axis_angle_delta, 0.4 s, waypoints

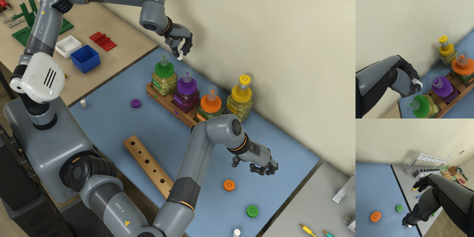R 499 -421 250, -1 -1 -100, 71 -70 0, 85, tips 17 -4 124, 28 97 125, 6 98 124, -13 40 66. L 581 61 302, 0 0 -100, -100 -1 0, 12, tips 17 -32 123, 25 -60 124, 6 -61 125, -13 -42 56. Base. Camera -1 -706 1207, 35 47 -81, 81 -58 1

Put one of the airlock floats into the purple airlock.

right position: 0.0 0.0 0.0; thumb: 0.0 0.0 0.0; index: 0.0 -0.1 0.0; middle: 0.0 0.0 0.0; ring: 0.0 0.0 -0.1
left position: -0.1 -4.5 -1.5; rotation: -0.63 -0.76 -0.14 0.3; gripper: 0.0; thumb: 0.1 -1.0 -0.3; index: 0.0 0.6 -0.2; middle: 0.0 0.6 -0.2; ring: 0.0 0.0 0.0
base: 0.0 0.0 0.0
